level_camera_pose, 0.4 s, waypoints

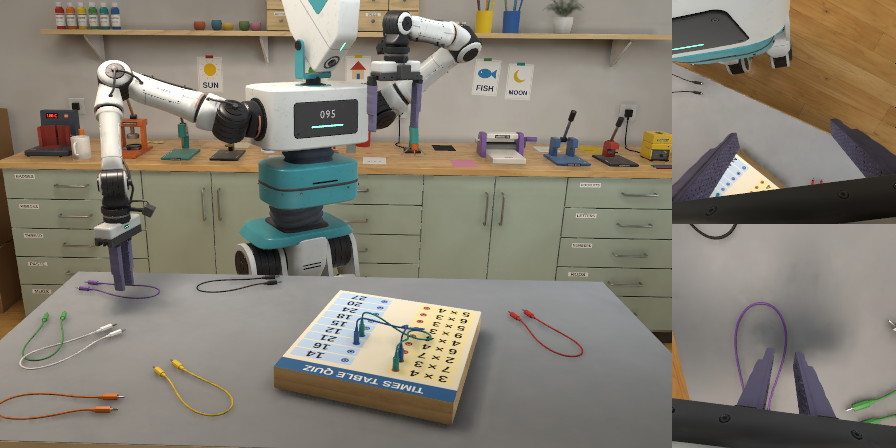R -530 619 1440, 1 100 0, -26 0 -97, 28. L 156 247 1650, 0 100 0, 85 0 53, 128. Base. Camera 660, 0 30 95, 100 -1 0
R368655610501600500474500403028 L539562663500600500585500553128 B500500500

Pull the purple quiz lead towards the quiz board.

R368663609500600500474500403028 L539562662
